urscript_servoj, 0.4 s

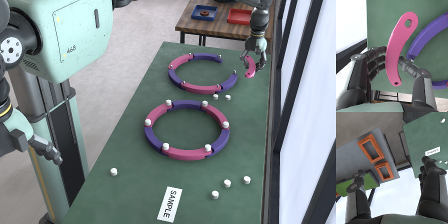R joints 1 136 3 110 -75 44 27, 398 -467 440, 0 0 -100, 0 100 0, 126, tips 0 -75 145, 23 74 147, 0 74 147, -23 74 147. L joints 86 72 -111 53 -68 14 98, 445 700 86, 2 0 -100, -91 -40 -1, 25, tips 0 22 144, 23 -20 146, 0 -21 146, -23 -20 146. Torso joints 813. Base. Camera 849 -692 934, -41 67 -62, 85 52 1
servoj([0.0247, 2.3725, 0.0578, 1.9185, -1.3094, 0.7727, 0.4690]) # right
rq_move(0) # right
set_thumb([0.000, -0.075, 0.145]) # right
set_index([0.023, 0.074, 0.147]) # right
set_middle([0.000, 0.074, 0.147]) # right
set_ring([-0.023, 0.074, 0.147]) # right
servoj([1.5004, 1.2524, -1.9407, 0.9165, -1.1835, 0.2521, 1.7046]) # left
rq_move(204) # left
set_thumb([0.000, 0.022, 0.144]) # left
set_index([0.023, -0.020, 0.146]) # left
set_middle([0.000, -0.021, 0.146]) # left
set_ring([-0.023, -0.020, 0.146]) # left
set_torso([0.813])
set_base([0.000, 0.000, 0.0000])

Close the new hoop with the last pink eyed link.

servoj([0.0186, 2.3738, 0.0596, 1.9145, -1.3075, 0.7729, 0.4688]) # right
servoj([1.4222, 1.4815, -1.8692, 1.0386, -1.1447, 0.2088, 1.9757]) # left
rq_move(234) # left
set_thumb([0.000, 0.009, 0.140]) # left
set_index([0.023, -0.014, 0.144]) # left
set_middle([0.000, -0.012, 0.144]) # left
set_ring([-0.023, -0.015, 0.144]) # left
set_base([0.000, 0.000, -0.0005])
